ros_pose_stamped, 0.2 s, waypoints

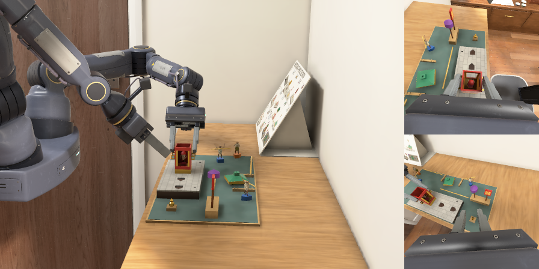R 461 -215 165, 64 29 -71, 42 -91 0, 26. L 490 25 102, 0 -68 -74, -100 0 0, 52. Base. Camera 627 -1510 550, -5 96 -26, 100 6 1
right_pose: {position: {x: 0.4610, y: -0.2145, z: 0.1651}, orientation: {x: -0.902, y: -0.197, z: -0.375, w: 0.082}}
right_gripper: {position: 0.0260}
left_pose: {position: {x: 0.4900, y: 0.0253, z: 0.1020}, orientation: {x: 0.658, y: -0.659, z: 0.256, w: 0.259}}
left_gripper: {position: 0.0517}
base: {forward: 0.0000, left: 0.0000, turn_left: 0.000}

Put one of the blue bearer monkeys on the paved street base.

right_pose: {position: {x: 0.4611, y: -0.2147, z: 0.1650}, orientation: {x: -0.902, y: -0.197, z: -0.375, w: 0.081}}
left_pose: {position: {x: 0.4898, y: 0.0434, z: 0.1223}, orientation: {x: 0.658, y: -0.659, z: 0.256, w: 0.258}}
left_gripper: {position: 0.0487}
base: {forward: 0.0000, left: -0.0001, turn_left: 0.000}
